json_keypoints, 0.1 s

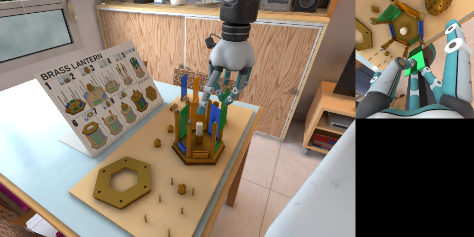R 423 -66 224, -1 1 -100, -94 -35 0, 3, tips 0 -9 146, 94 -31 143, 7 7 147, -6 7 148, -93 -30 143. Camera 146 329 488, 63 -52 -58, -64 -77 -1
{"arm": {"points": [423.6, -67.3, 344.4, 433.4, -61.9, 224.3, 412.3, -69.9, 224.4], "thumb": [0.0, -8.7, 146.5], "index": [93.8, -30.5, 143.2], "middle": [6.5, 7.5, 147.1], "ring": [-6.1, 7.0, 148.0], "little": [-93.3, -30.4, 143.0]}}

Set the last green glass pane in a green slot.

{"arm": {"points": [431.6, -64.5, 339.4, 440.0, -59.4, 219.4, 421.3, -66.6, 219.4], "thumb": [0.0, -3.5, 143.6], "index": [93.7, -30.5, 143.3], "middle": [1.7, 2.6, 143.3], "ring": [-0.3, 0.4, 143.0], "little": [-93.3, -30.9, 142.9]}}
